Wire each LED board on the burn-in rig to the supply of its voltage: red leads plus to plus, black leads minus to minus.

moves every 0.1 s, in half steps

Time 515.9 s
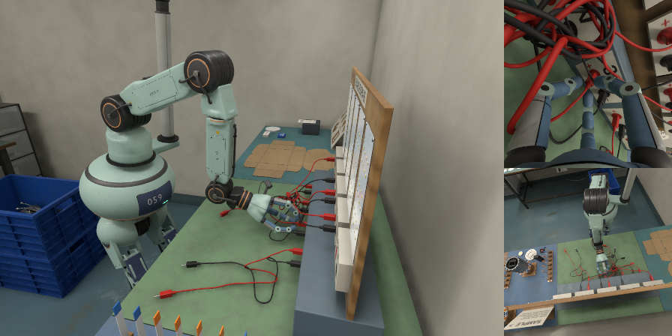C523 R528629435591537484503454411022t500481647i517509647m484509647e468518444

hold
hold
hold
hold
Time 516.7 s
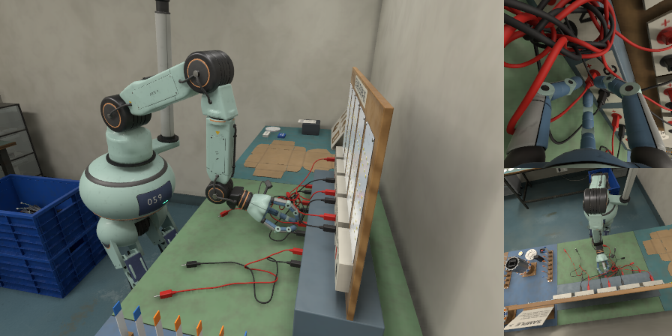C523 R528629435591537484503454411022t500481647i517509647m484509647e468518444

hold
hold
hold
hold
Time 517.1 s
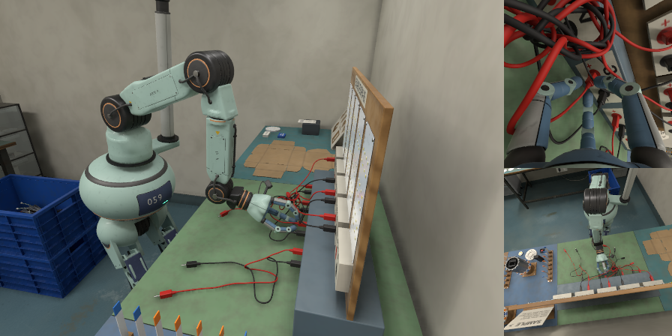C523 R528629435591537484503454411022t500481647i517509647m484509647e468518444

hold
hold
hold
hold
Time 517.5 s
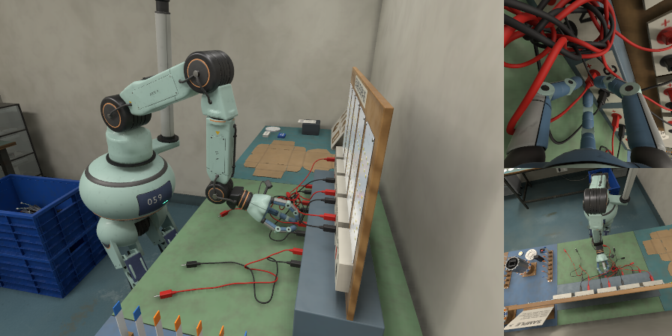C523 R528629435591537484503454411022t500481647i517509647m484509647e468518444

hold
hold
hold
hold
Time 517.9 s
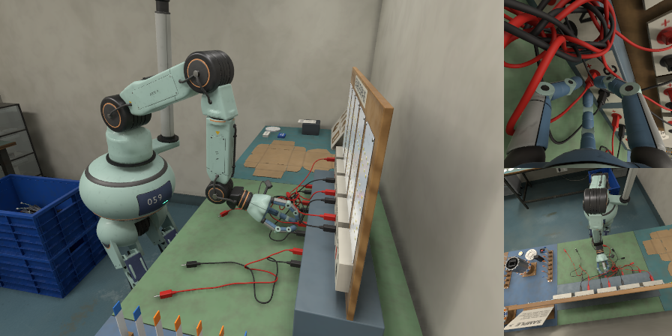C523 R528629435591537484503454411022t500481647i517509647m484509647e468518444

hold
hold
R498500499501502503500t500501499i499500499m502499499
R497502501503504503500t500505498i494497497m506496497
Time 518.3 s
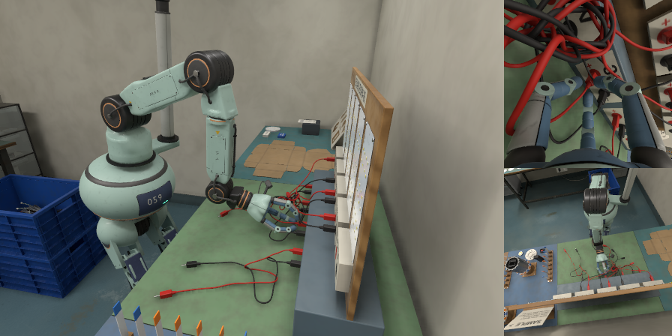C523 R528629435591538483502455411022t500481647i516509647m484509647e468518444

R499502502502506505500t500501500i499500500m501499500
R504500500t500504499i494497498m506497498
R511498498499502502500t500508497i490494495m511494495
R517500496t500499501i502501501m499501501
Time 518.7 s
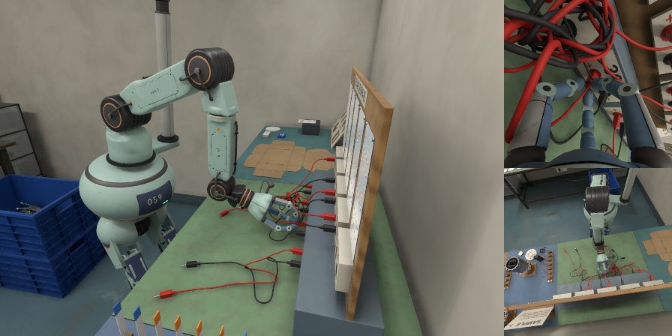C523 R529629435590540481501456410009t500486645i510506644m490506645e469517446

R517500496t500497502i504502503
R519498494t500495502i507504504m493504503
R518500496t500498501i503502502m495503502
R512500496i496498500m499501500
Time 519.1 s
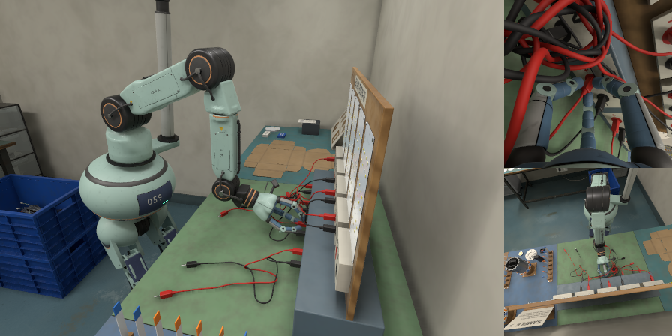C523 R532629434590540481501455410018t500483647i514508647m485508647e469517447

R508498496t500501500
Rm501499500
R502498501t500506498i495497497m507496497
Rt500515493i485491490m518489490
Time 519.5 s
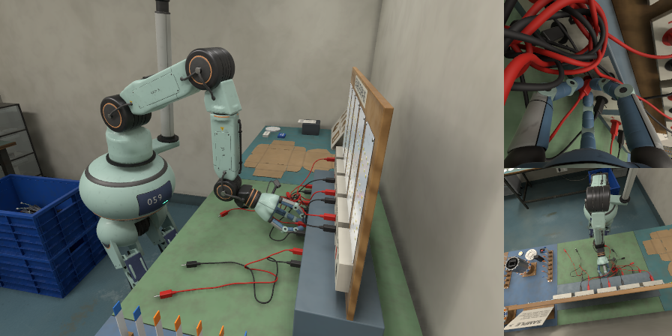C523 R533629434590540481501455410014t500484647i510506646m485509647e469517447

Rt500516492i483491488m519489488
Rt500516491i483490488m520488487
Rt500517491i482490487m521487486
Rt500517490m521487485
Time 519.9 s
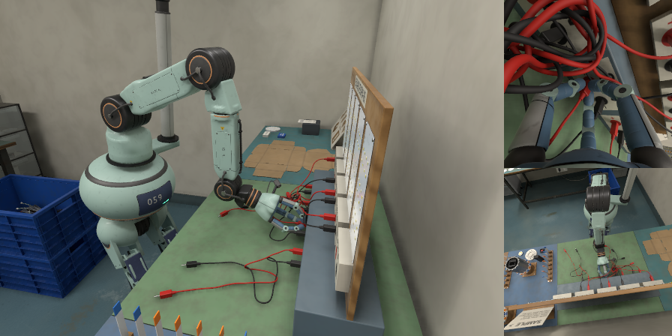C523 R533629434590540481501455410007t500487646i507504644m489508645e469517447

R498500499t500518490i481489486
R496500500m522486485
R493500502t500519489i479488484m523485483
R490500503t500521487i476486481m526483480
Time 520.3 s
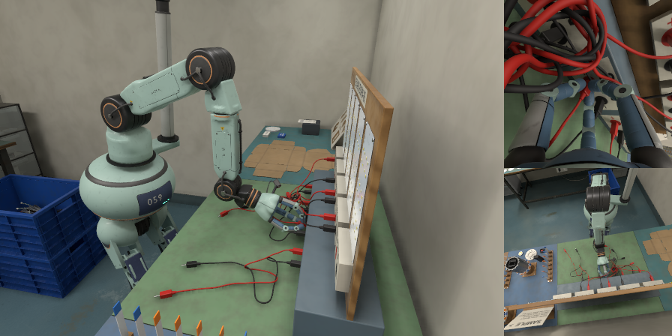C523 R533629434590540481501455410007t500487646i507504644m489508646e469517447

R486500503t500523486i474485479m527482478
R484500503
R483500504
R482500504
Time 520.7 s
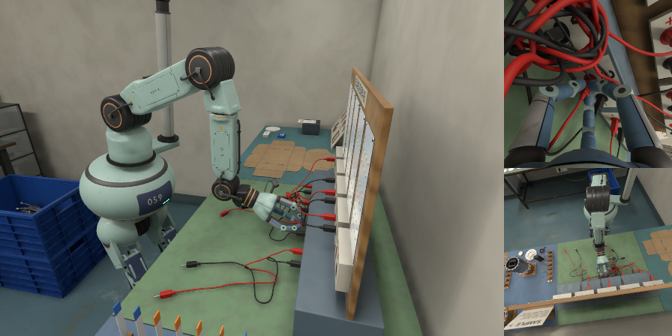C523 R531628434590540481501455410006t500488645i507504644m490508645e469516447

R485502505
R488500504
R486500503
R483500504
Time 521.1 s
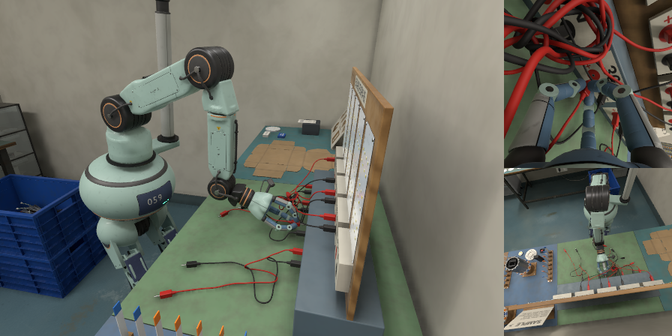C523 R528629435590540481501456410006t500488645i506504644m489508645e468516446

R483500504
R483500504
R489500502
hold
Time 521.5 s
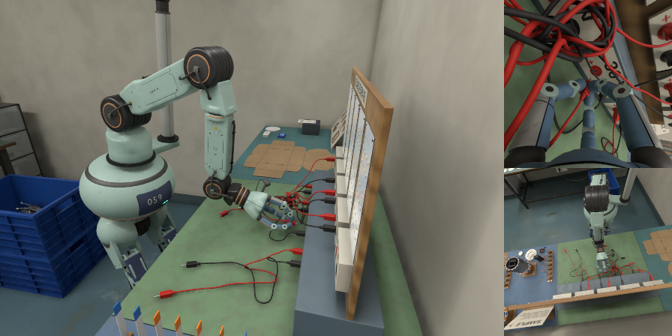C523 R525629436590540481501456410006t500488645i506504644m489508645e468516446

hold
hold
R494500504501516503500
R486500508502532505500
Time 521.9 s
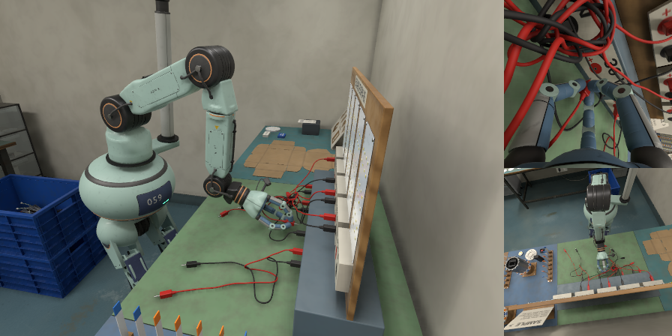C523 R524629436587542474494456410006t500488645i506504644m489508645e469516448

R477498511502536505500
R471496508502536505500
R464494506502538505500
R459492506500538504500
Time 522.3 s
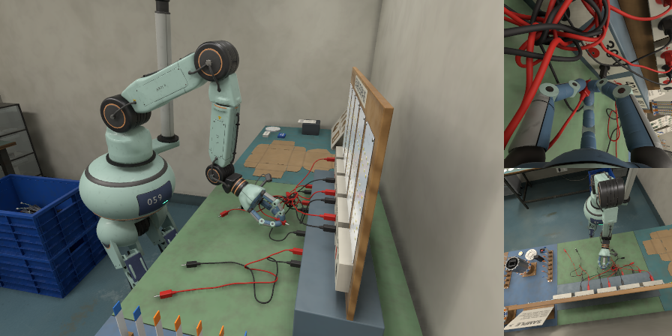C523 R516628437576545453472457414006t500488645i506504644m489508645e472513460

R455492507502538505500
R454492504503536503500
R453490499503538503500
R455490496502538505500
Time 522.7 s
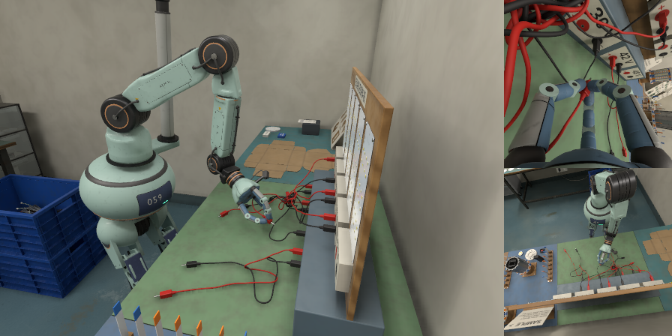C523 R507626437562548438454458422006t500488645i506504644m489508645e473509470

R453492493503538503500
R455492489503538503500
R459496485505538504500
R460500481505538504500
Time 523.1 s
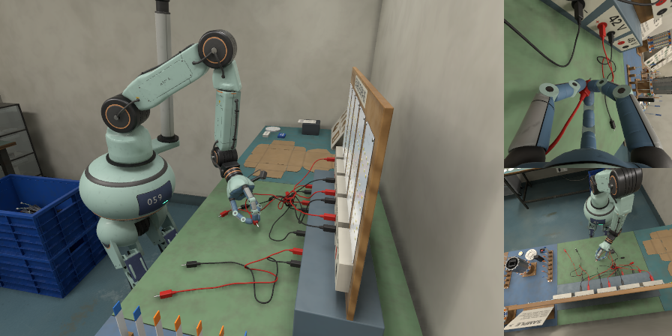C523 R496625433538552424433459438006t500488645i506504644m489508645e471505475

R464506476503538503500
R469512474504536501500
R477520476506536502500
R484522479506536502500
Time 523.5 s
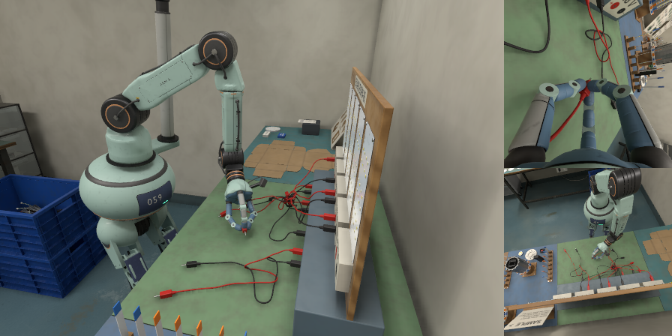C523 R489628427516555418419459457006t500488645i506504644m490508645e472506474

R493524485504536501500
R497524490504536501500
R500520494506536500500
R503516497506534500500
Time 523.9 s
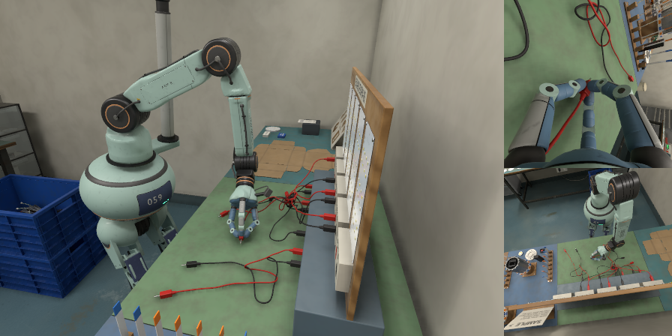C523 R488632425496558418411460476006t500488645i506504644m490508645e474511473

R503514499503522499500
R500514500
R500512500500500500500
R500508500t500518490i481489485m522486484
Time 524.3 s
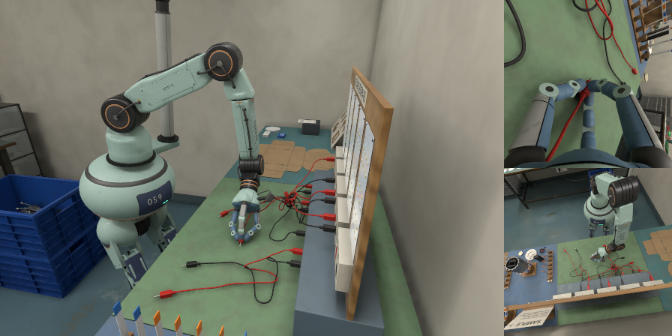C523 R488636425488559420410460485006t500488645i506504644m489508645e476514472

Rt500506497i493496496m508495496
Rt500499500i501500500m499500500
Rt500497500i503502500m497501500
Rt500497500i503502500m497502500
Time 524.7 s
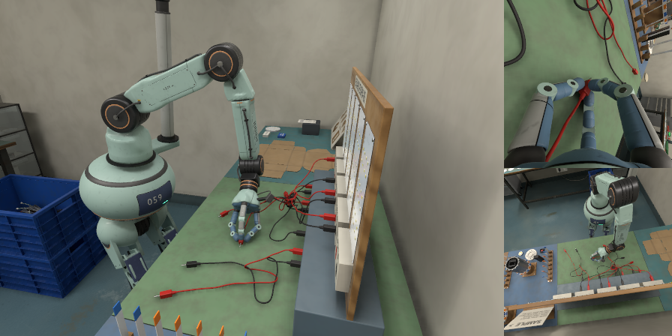C523 R488636425488559420410460484011t500485646i509505645m487509646e476514472

hold
hold
Rt500499500m500500499
Rm500499500
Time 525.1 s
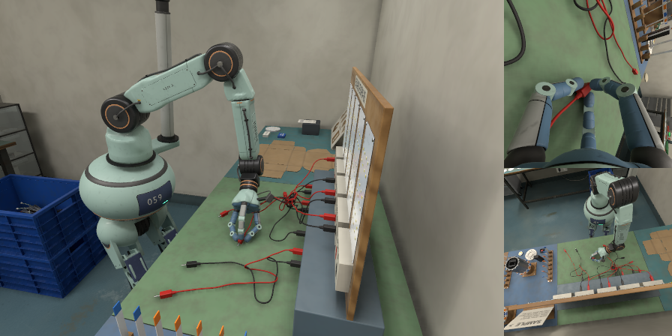C523 R488636425488559420410460484014t500484646i510506645m486510646e476514472

R500498500
R499494502t500499499
R502484507t500499500
R503476514
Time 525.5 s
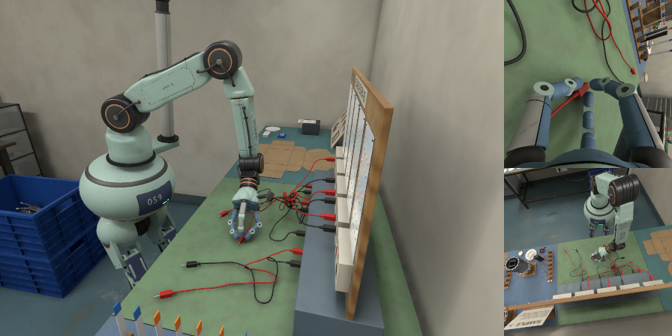C523 R488633426488559420410460484015t500482645i510506645m486509646e475513473

R503482510t500501500
Rt500500501i504502501m499500500
R500500500i505503501
Rt500498501m498500501
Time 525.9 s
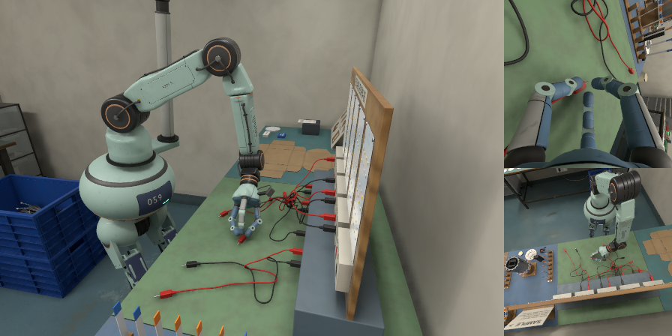C523 R488632427488559420410460484018t500482646i514508646m485509646e474511474

R499498502500498500500i503502501
R499484502498486499500i502501501
R500468504497472501500
R504452506496466500500
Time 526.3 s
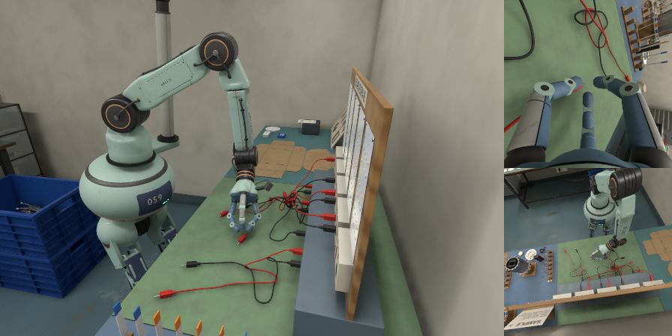C523 R489627428499558418413460472021t500481647i516509647m484509647e472507475

R510438508496466499500
R519432507496466499500
R526432505496464500500
R534434506496464500500
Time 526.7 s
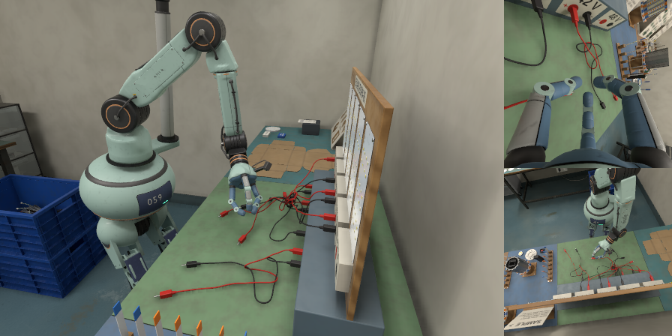C523 R494612430522555420423459451022t500481647i516509647m484509647e463494476

R539436504496466499500
R545440504496466499500
R550444504495464496500
R555448501495464496500
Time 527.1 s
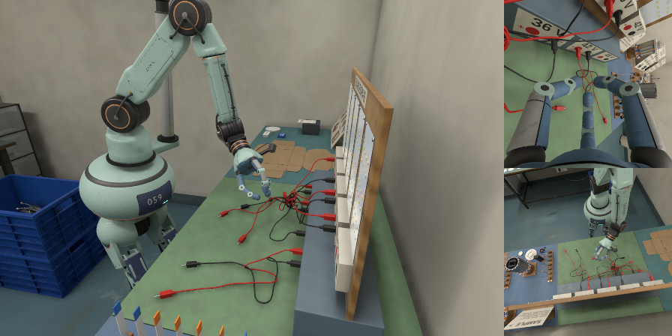C523 R505599431543552427438458434022t500481647i516509647m484509647e454484474

R559456503497466497500
R563462502497466497500
R568466500497464497500
R571472499497464497500
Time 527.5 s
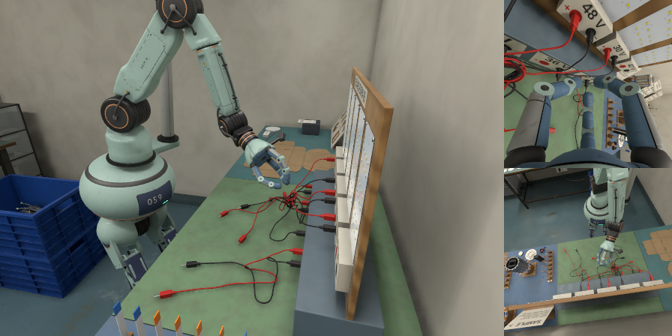C523 R520591432562550439456458421022t500481647i516509647m484509647e448479472

R571480499497464497500
R574490498497464497500
R574498496499464497500
R569508494500464496500
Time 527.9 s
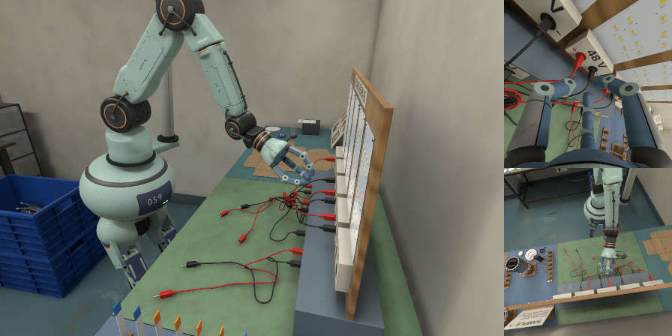C523 R535589432575548454474457414022t500481647i516509647m484509647e449481467

R557516490500464496500
R540520489500464496500
R527518491500466496500
R512512496499478497500
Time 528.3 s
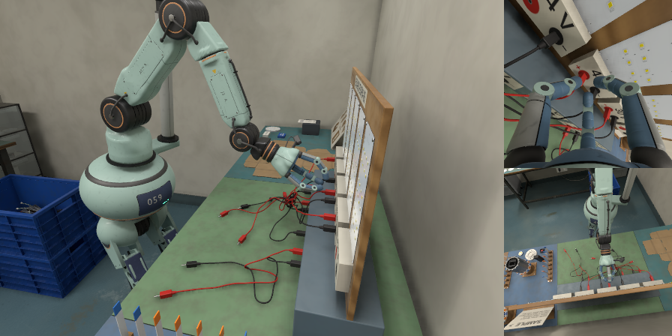C523 R545592431586545476498456410022t500481647i516509647m484509647e452487459

hold
hold
hold
R506508496
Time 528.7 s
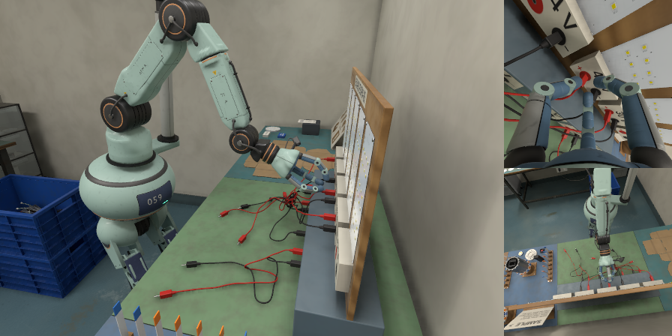C523 R545593431587544478500456410022t500481647i516509647m484509647e453487458

R513514494503500499500
R517518494
R517516494
R517514496
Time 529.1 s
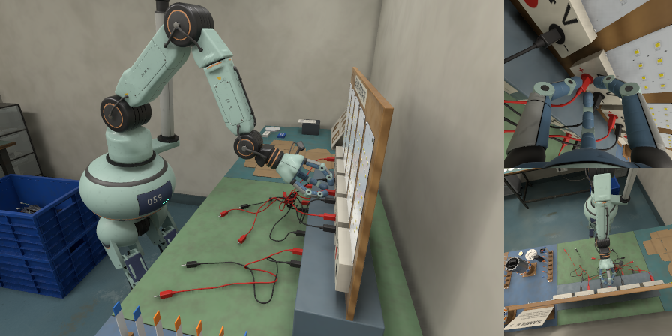C523 R549597429587544478499457410022t500481647i516509647m484509647e456491456

R514510497t500505500i496498500m505497500
R509506499
Rt500505500i495498500m505497500
R503502499t500499500i495497500
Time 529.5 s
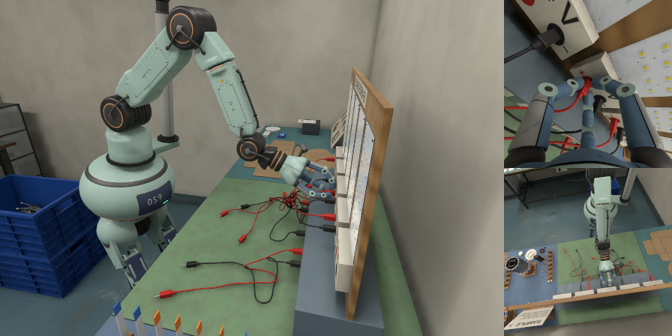C523 R550598429587544478499457410014t500485647i512507647m487508648e457493456

Rt500505497i495497497m507496496
Rt500515492i484491489m518489488
Rt500523487i477486481m527484479
Rt500524486i478487482m528482477
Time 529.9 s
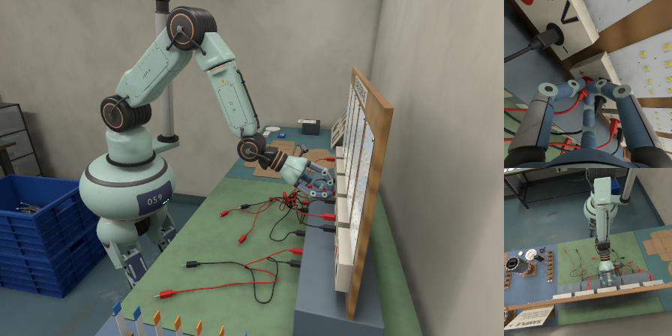C523 R551598429587544478499457410004t500487646i504503642m490508646e457493456

Rt500524486m528481477
R497502501t500518490i487492490m521484483
R496502500t500516491i489493492m519484485
R493502502t500517490i487492490m520483484
